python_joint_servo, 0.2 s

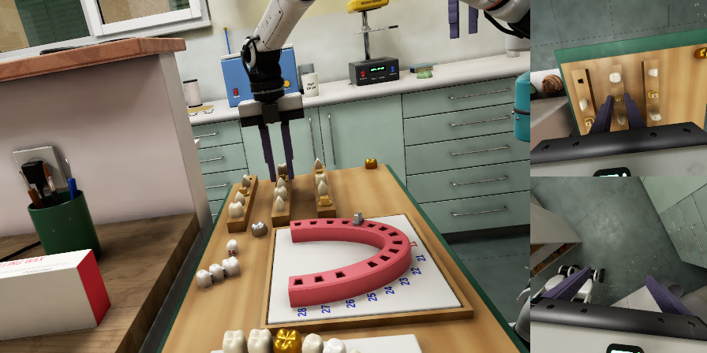R joints 148 62 -127 98 -64 102 -150, 407 -375 261, 0 0 -100, 0 -100 0, 128. L joints -50 130 28 89 118 -64 -28, 485 400 56, 0 0 -100, -73 -69 0, 27. Torso joints 354. Base. Camera -113 957 322, 72 -62 -31, -68 -72 -16
right.servo_j([2.575, 1.077, -2.218, 1.708, -1.112, 1.784, -2.611])
right.gripper.move(0.128)
left.servo_j([-0.873, 2.270, 0.487, 1.555, 2.060, -1.113, -0.488])
left.gripper.move(0.027)
torso.move(0.354)
base.move(0.000, 0.000, 0.000)

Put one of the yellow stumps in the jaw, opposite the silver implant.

left.servo_j([-0.876, 2.271, 0.488, 1.554, 2.059, -1.110, -0.487])
left.gripper.move(0.000)
